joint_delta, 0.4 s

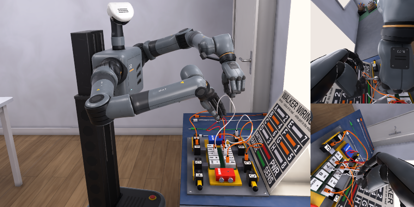R joints 22 74 -13 103 -81 64 97, 550 -249 214, 54 -8 -84, -1 99 -10, 2, tips 18 39 123, 25 61 125, 6 54 123, -13 53 121. L joints 108 18 -83 68 101 -51 15, 598 -232 295, 0 -1 -100, -51 86 -1, 6, tips 17 -30 108, 25 -62 108, 6 -44 75, -13 -40 66. Torso joints 558. Base. Camera 610 -1358 623, -26 92 -30, 97 26 -5

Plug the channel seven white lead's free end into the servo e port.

R458495557587532444660498t503520492i498482493m500498499r500500500 L476682522687530490454501t500500500i500499500m500500500r500500500 T499 B500500500
